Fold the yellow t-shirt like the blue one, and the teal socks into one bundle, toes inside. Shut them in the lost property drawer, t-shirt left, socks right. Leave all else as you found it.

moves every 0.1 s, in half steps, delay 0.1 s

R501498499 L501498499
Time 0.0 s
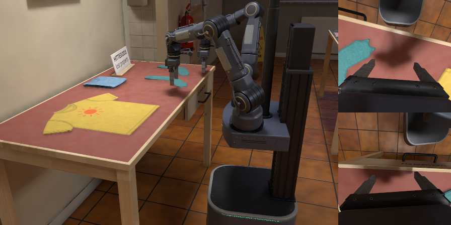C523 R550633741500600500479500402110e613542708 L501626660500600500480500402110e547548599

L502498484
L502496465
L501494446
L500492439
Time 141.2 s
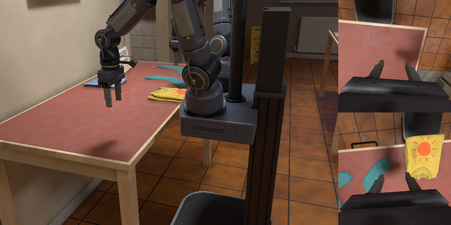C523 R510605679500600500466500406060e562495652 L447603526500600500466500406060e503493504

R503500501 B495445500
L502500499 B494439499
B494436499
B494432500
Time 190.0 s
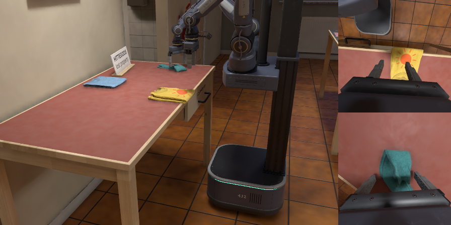C523 R508635778500600500418500442110e565523787 L523603649500600500466500406060e579492627

R502524499
R502520499500500500491
R503510503
R506504504500500500482
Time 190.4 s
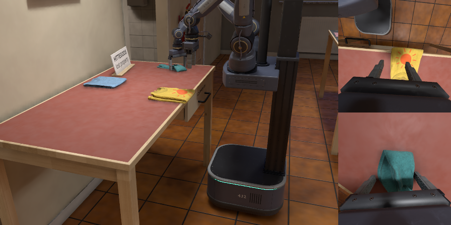C523 R509640778500600500418500442110e563525788 L523603649500600500466500406060e579493627

R508500506
R510498505500500500481
R508498506
R508498504500500500490
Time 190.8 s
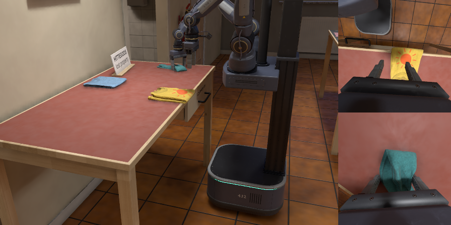C523 R510640779500600500418500442082e564525789 L523603649500600500466500406060e579493627

R508498504
R508498504
hold
hold
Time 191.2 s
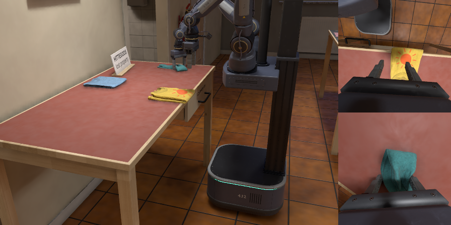C523 R511640780500600500418500442072e565524789 L523603649500600500466500406060e579493627

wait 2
R503498501500500500494
R505498502500500500490
R506500504
R505500502
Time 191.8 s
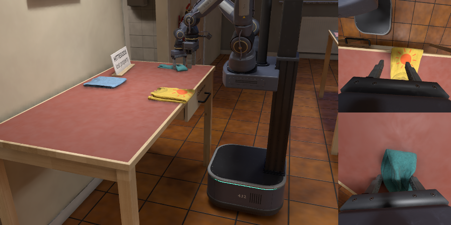C523 R512640780500600500418500442063e565524789 L523603649500600500466500406060e579493627

R504498501
R503498501500500500518
R500498500
R497496497500500500533
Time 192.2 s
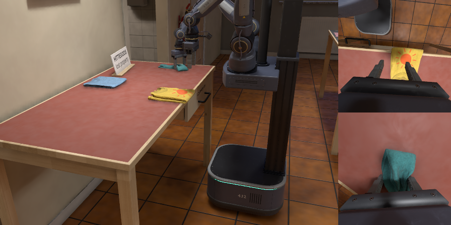C523 R512640780500600500418500442079e565524789 L523603649500600500466500406060e579493627

R495494493
R495494493501500502514
R496492495
R497486499
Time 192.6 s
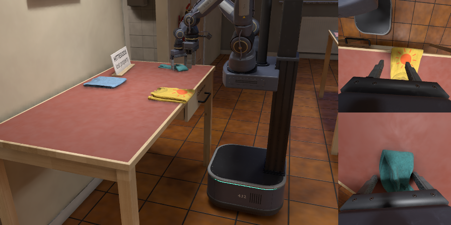C523 R511639779500600500418500442100e565524789 L523603649500600500466500406060e579493627

R500472500
R500460500
R496452501500496500500
R489456504500490500500
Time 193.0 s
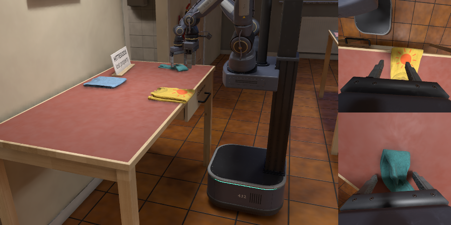C523 R510630779500600500420500441100e568520788 L524603649500600500466500406060e579493627

R484462508499486498500
R476470511499486498496
R472482516497484497500
R468494518494482496493
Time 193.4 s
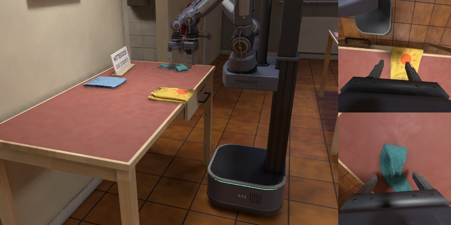C523 R505625782501600499426500433096e568521789 L523603649500600500466500406060e579493627

R463500526494482494500
R460502531495482493496
R457504534496482495500
R456504537496482495500
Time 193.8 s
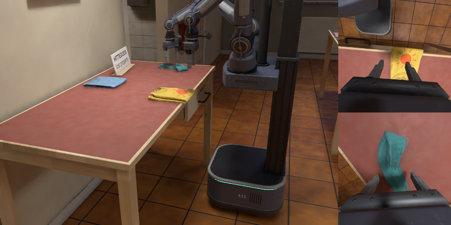C523 R496626788506600496436501424089e562530792 L523603649500600500466500406060e579493627

R457504541494482496500
R455506541494484496496
R458508538496486495500
R463508534499488496500
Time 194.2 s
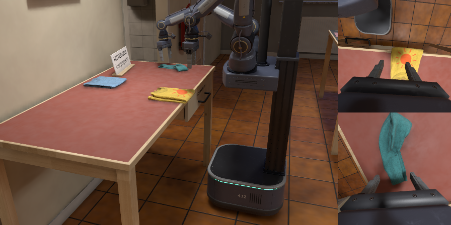C523 R487627796511599493445500416085e554544791 L523603649500600500466500406060e579493627

R480502520
R494500508
hold
hold
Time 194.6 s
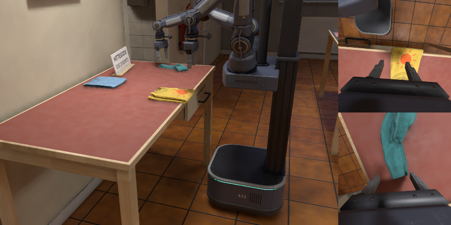C523 R484628799512599493448500415085e552549790 L524603649500600500466500406060e579493627

R499504496499496496500
R495512491496492495500
R492518488495488493500
R493520487495486491500
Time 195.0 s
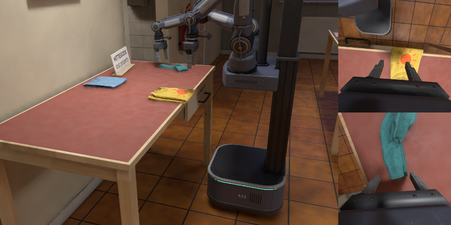C523 R482631797516598491453500412085e549555788 L523603649500600500466500406060e579493627

R496524489494484489500
R500526494494486489500
R502526495497490492500
R505526496
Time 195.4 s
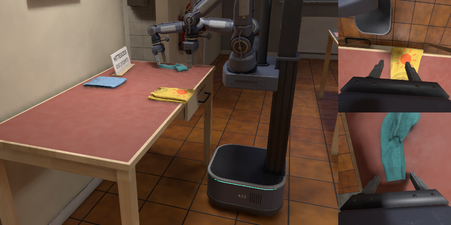C523 R482636796524597490461500408085e543572779 L523603649500600500466500406060e579493627

R504522501
R505518502
hold
hold
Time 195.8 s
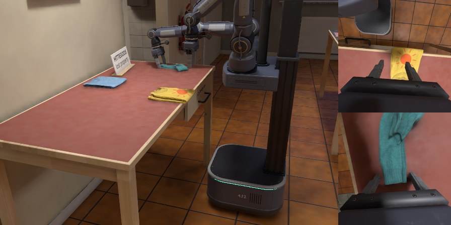C523 R482640796524597490461500408085e543576778 L524603649500600500466500406060e579493627

R502500499500500500476
hold
hold
hold
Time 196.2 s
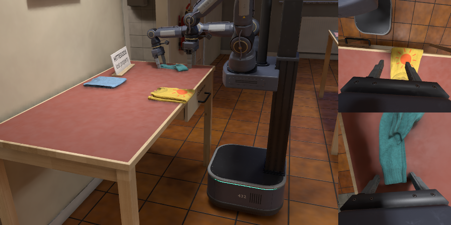C523 R482640796524597490461500408083e542577777 L523603649500600500466500406060e579493627

hold
hold
R504500499500500500497
hold
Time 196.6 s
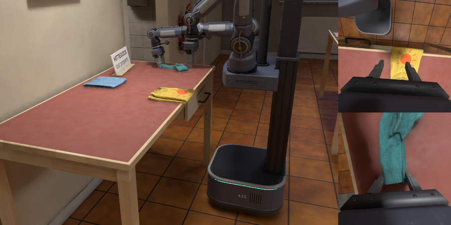C523 R482640796524597490461500408059e542577777 L523603649500600500466500406060e579493627

R504500501500500500490
R504500501500500500490
R504500499500500500490
R504500499500500500490
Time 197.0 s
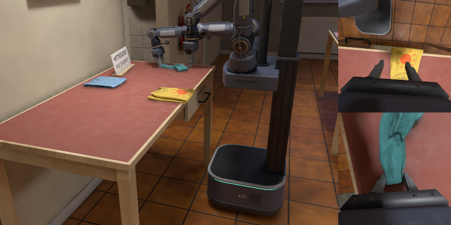C523 R482640796524597490461500408040e542577777 L523603649500600500466500406060e579493627

R504500499500500500495
R504500501
R504500501500500500490
R504500501500500500490
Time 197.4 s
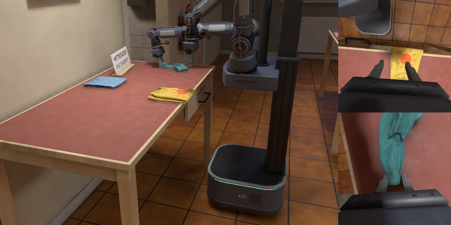C523 R482640796524597490461500408026e542577777 L523603649500600500466500406060e579493627

R504500501500500500490
R504500501500500500490
R504500501500500500490
hold
R504500501500500500494
